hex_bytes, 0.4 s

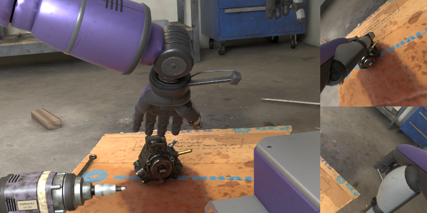R 395 140 1376, 0 100 0, -16 0 99, 168, tips 26 -19 216, 37 183 218, 7 183 219, -22 184 213, -49 181 180. L 10 459 982, -7 99 -8, 9 -8 -99, 52, tips 97 -182 130, 47 -251 169, 7 -269 178, -31 -253 170, -70 -215 149. Camera 598, -2 30 96, 100 6 0

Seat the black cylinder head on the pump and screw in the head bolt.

80080080080080080000080080080080080080080080080080080080080080080086189F809800800800B20800800800800800800800800800800800800800800800
